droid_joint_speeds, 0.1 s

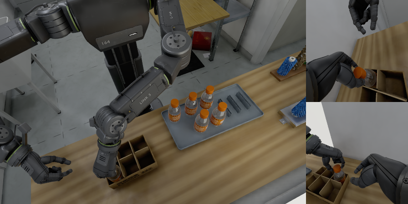R joints 99 77 -114 98 127 -30 7, 534 -303 1078, -3 64 -77, 100 5 0, 6, tips 13 26 104, 13 52 105, 5 37 62, -8 34 56, -18 33 50. L joints 82 -8 -94 58 67 -51 30, 569 -197 1025, 0 1 -100, -71 70 1, 19, tips 11 -17 105, 13 -60 106, 6 -37 55, -8 -35 49, -18 -34 45. Torso joints 820. Base. Camera 766 -58 1610, -55 13 -83, 35 93 -9

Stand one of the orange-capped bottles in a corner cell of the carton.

[0.00, 0.00, 0.00, 0.00, 0.00, 0.00, 0.00, 0.92, 0.000, 0.000, 0.000, 0.000, 0.000, 0.000, 0.000, 0.000, 0.000, 0.000, 0.000, 0.000, 0.000, 0.000, 0.000, 0.00, -0.01, 0.00, -0.01, 0.00, 0.00, 0.00, 0.68, 0.005, 0.016, 0.000, 0.000, -0.022, 0.000, 0.000, 0.000, 0.018, 0.000, 0.011, 0.027, 0.000, 0.000, 0.000, 0.000, 0.000, 0.000, 0.00]
